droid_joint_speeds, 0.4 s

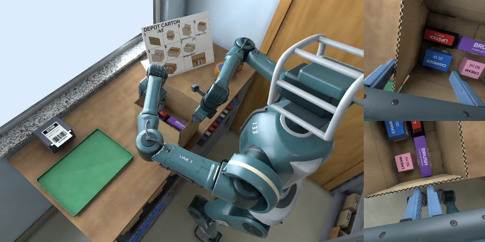R joints 90 18 -88 122 -103 95 100, 352 -8 188, 26 0 -97, 5 -100 1, 12. L joints 86 14 -83 72 -104 89 -31, 570 47 171, 17 0 -99, -99 -4 -17, 100. Torso joints 381. Base. Camera 99 557 1038, 28 -49 -82, -79 -60 9

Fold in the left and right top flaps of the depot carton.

[-0.04, -0.02, -0.34, 0.04, -0.80, -0.10, 0.12, 0.89, -0.02, 0.04, 0.05, 0.14, 0.23, 0.21, 0.10, 0.09, 0.000, 0.000, 0.000, 0.000]
